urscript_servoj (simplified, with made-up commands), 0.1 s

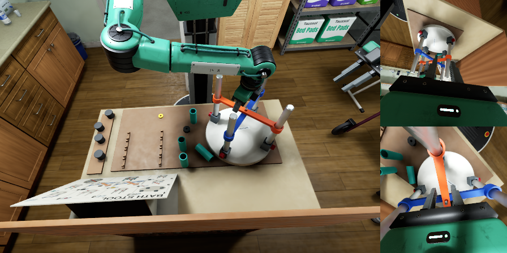R joints 80 4 -99 90 85 -87 39, 481 85 212, -10 -10 -99, -75 66 0, 37. L joints 74 81 -84 103 123 -65 -73, 515 398 314, 8 -63 -77, 99 13 0, 32. Torso joints 777. Base. Camera 916 -107 766, -54 0 -84, 8 100 -5
right: servoj([1.3912, 0.0729, -1.7213, 1.5774, 1.4774, -1.5171, 0.6765])
right: rq_move(169)
left: servoj([1.2954, 1.4221, -1.4677, 1.7968, 2.1493, -1.1290, -1.2665])
left: rq_move(180)
set_torso([0.777])
set_base([0.000, 0.000, 0.0000])

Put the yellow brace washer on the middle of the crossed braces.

right: servoj([1.4415, 0.1510, -1.6971, 1.6674, 1.5095, -1.5353, 0.6671])
left: servoj([1.2948, 1.4215, -1.4684, 1.7982, 2.1475, -1.1271, -1.2650])
set_torso([0.778])
set_base([0.000, 0.000, 0.0002])
